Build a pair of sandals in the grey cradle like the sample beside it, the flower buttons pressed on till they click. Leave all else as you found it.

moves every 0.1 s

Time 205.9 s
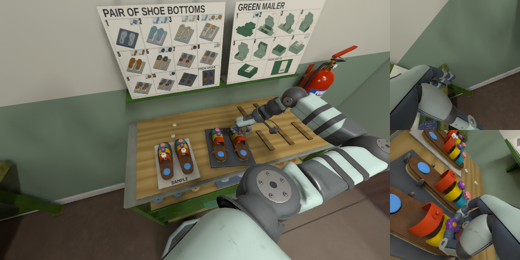C549 R555628352500600503401500516010t515523591i515554592m505538554r491535548e609575292 L369592244501600500567499425081t513510603i518411604m503411605r489410602e442512227 E459549

Rt500498500i500501500
Rt499496500i499503500
Rt499493500i499508499m500499502r500499502
R500499498t499496500i499506500m500499504r500499504
Rt500499500m500500505r501499505
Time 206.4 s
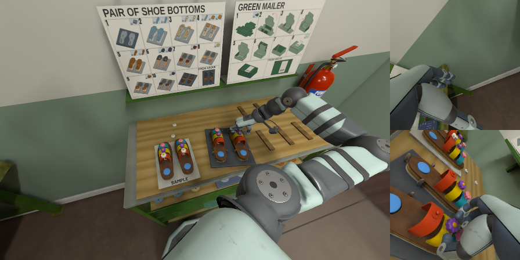C549 R555628351500600502401500516019t514517591i514560591m505537557r491534550e609575291 L369592244501600500567499425081t513510603i518411604m503411605r489410602e442512227 E459549

Rt500501500m500500505r500500505
R500498499m500500504r500500504
R500491499
R497484500500501500500m500500502
R482482504500503500500
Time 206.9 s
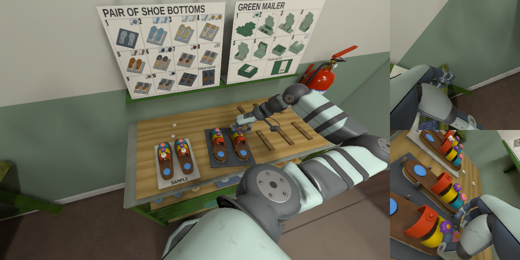C549 R554625352500600502401500517018t514518591i514561592m505537562r491534555e608575292 L369592244501600500567499425081t513510603i518411604m503411605r489410602e442512227 E459549

R465486510500505500500
R451495516500509500500
R443504519500513501500
R440509519500514501500
R440510518500515500500
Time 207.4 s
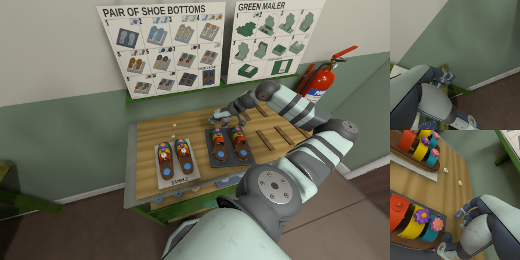C549 R529624360500600502406499534018t514518591i514561592m505537562r491534555e601577308 L369592244501600500566499425081t513510603i518411604m503411605r489410602e442512227 E459549

R439509519501515500500
R439509519501515501500
R440509519500514501500
R440510518500514501500
R440510519501515501500e444506536 Le499500499
